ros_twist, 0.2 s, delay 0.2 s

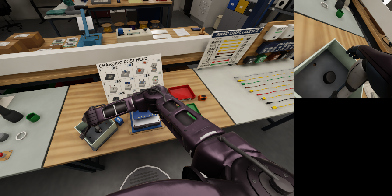R 435 222 81, 0 0 -100, 71 71 0, 81, tips 13 -23 96, 18 101 97, 3 102 98, -11 102 95, -24 98 77. Base. Head -13 52. Camera 125 -17 644, 61 -14 -78, -22 -98 0

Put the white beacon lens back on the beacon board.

twist: {linear: {x: 0.010, y: -0.008, z: -0.093}, angular: {x: 0.00, y: 0.00, z: -0.04}}
gripper: {position: 0.081}
thumb: {thumb_x: 0.000, thumb_y: 0.000, thumb_z: 0.000}
index: {index_x: 0.000, index_y: 0.000, index_z: 0.000}
middle: {middle_x: 0.000, middle_y: 0.000, middle_z: 0.000}
ring: {ring_x: 0.000, ring_y: 0.000, ring_z: 0.000}
little: {little_x: 0.000, little_y: 0.000, little_z: 0.000}
cmd_vel: {linear: {x: 0.000, y: 0.000}, angular: {z: 0.00}}
head: {pan: 0.00, tilt: 0.00}
